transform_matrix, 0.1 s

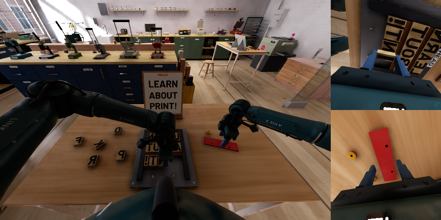R 457 -299 45, 0 0 -100, -97 26 0, 59. L 344 0 77, 0 0 -100, 100 2 0, 48. Base. Head 0 40. Camera 114 0 534, 77 0 -64, 0 -100 0
right matrix: -0.262 -0.965 -0.003 0.457 -0.965 0.262 -0.001 -0.299 0.002 0.003 -1.000 0.045; gripper: 0.059
left matrix: -0.019 1.000 0.001 0.344 1.000 0.019 0.005 0.000 0.005 0.001 -1.000 0.077; gripper: 0.048
base: 0.000 0.000 0.000
head: 0.000 0.700

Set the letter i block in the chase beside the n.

left matrix: -0.010 1.000 0.001 0.338 1.000 0.010 -0.004 -0.013 -0.004 0.001 -1.000 0.067; gripper: 0.042
